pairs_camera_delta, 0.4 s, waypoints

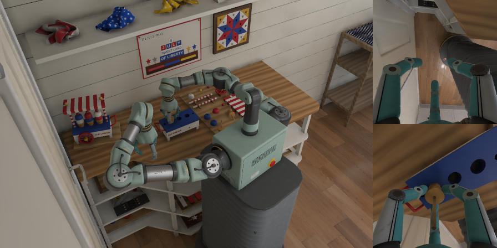R -90 -32 1908, 3 69 72, 85 36 -39, 33, tips 0 -25 146, 21 12 145, -22 12 145. L -166 125 1513, 5 73 68, 45 -63 64, 60, tips 0 38 147, 33 -18 146, -33 -19 147. Base. Camera 1395, -4 -73 -68

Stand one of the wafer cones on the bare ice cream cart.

R: position x=+0 y=+3 z=+3 grip=+5 thumb thumb_x=+0 thumb_y=-3 thumb_z=+0 index index_x=+3 index_y=+2 index_z=+0 middle middle_x=-3 middle_y=+2 middle_z=+0 | L: position x=+0 y=+0 z=+0 grip=+1 thumb thumb_x=+0 thumb_y=+0 thumb_z=-1 index index_x=+0 index_y=+0 index_z=+0 middle middle_x=+0 middle_y=+1 middle_z=+0 | base forward=+0 left=+0 turn_left=+0.0
